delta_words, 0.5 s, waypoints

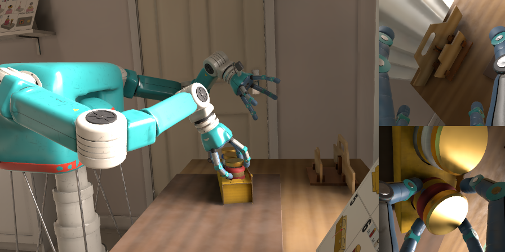R 101 268 911, 48 88 8, 72 -33 -61, 59, tips 0 -37 122, 36 0 123, 0 35 123, -37 0 123. L 231 120 1122, 65 58 -49, -61 1 -79, 126, tips 0 72 123, 72 0 123, 0 -73 123, -68 0 126. Base. Camera 364, -1 16 99, 100 7 0

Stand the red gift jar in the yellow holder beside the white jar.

R up 4 open 10t500495500i506500501m500506501r496500501 L right 0 close 1t500501500i500500500m500500500r495500497 B500500500
